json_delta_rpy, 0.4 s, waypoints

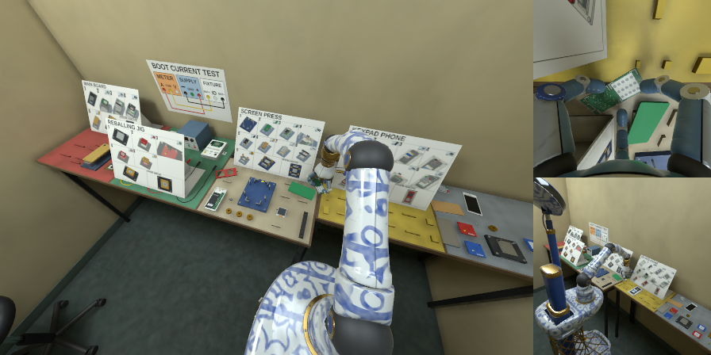R 605 60 15, -7 -3 -100, -86 50 5, 53, tips 0 -34 136, 30 18 135, -30 17 136. Base. Camera 15 172 726, 62 17 -77, 27 -96 0

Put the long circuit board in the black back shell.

{"arm": {"position": {"x": -1.2, "y": -1.2, "z": -12.9}, "rotation": {"roll": 0.0, "pitch": 0.0, "yaw": 0.6}, "grip": 0.38, "thumb": {"thumb_x": 0.0, "thumb_y": -0.4, "thumb_z": 0.4}, "index": {"index_x": 0.0, "index_y": 0.1, "index_z": 0.5}, "middle": {"middle_x": -0.3, "middle_y": 0.1, "middle_z": 0.1}}}
